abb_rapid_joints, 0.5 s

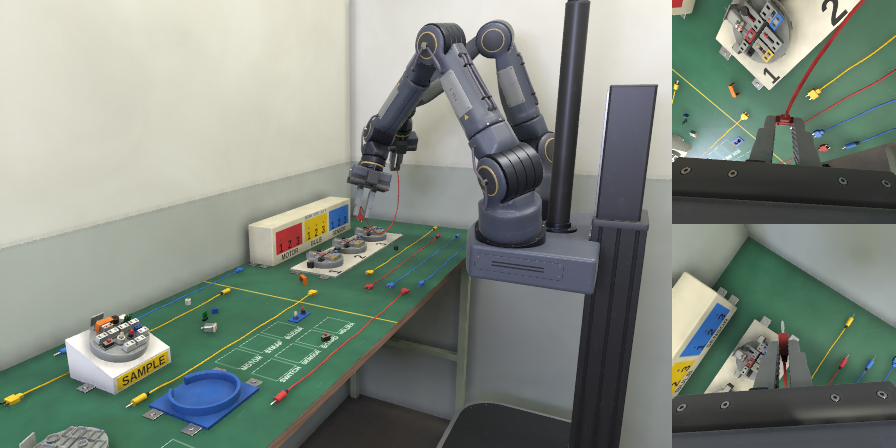R joints -54 38 -54 103 -21 43 73, 504 -222 240, 28 -36 -89, -79 -61 0, 10. L joints -39 44 -20 100 -33 57 -7, 455 132 161, 6 40 -92, -77 -56 -29, 18. Torso joints 535. Base. Camera -156 1398 483, 46 -85 -24, -88 -48 -1
T_ROB_R: MoveAbsJ [-53.9,37.5,-53.9,102.7,-20.6,42.6,73.1], vmax, fine, tool0;
T_ROB_R: g_MoveTo 9.5;
T_ROB_L: MoveAbsJ [-38.9,44.0,-20.4,100.4,-33.1,57.0,-6.7], vmax, fine, tool0;
T_ROB_L: g_MoveTo 17.7;
Set_torso [534.7];
Set_base [0.0,0.0,0.0];

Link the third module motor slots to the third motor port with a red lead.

T_ROB_R: MoveAbsJ [-39.6,25.7,-42.0,92.3,-20.7,44.9,37.2], vmax, fine, tool0;
T_ROB_R: g_MoveTo 0.5;
T_ROB_L: MoveAbsJ [-49.6,49.7,-22.2,93.6,-25.8,39.4,26.0], vmax, fine, tool0;
T_ROB_L: g_MoveTo 0.5;
Set_base [0.0,0.1,0.0];
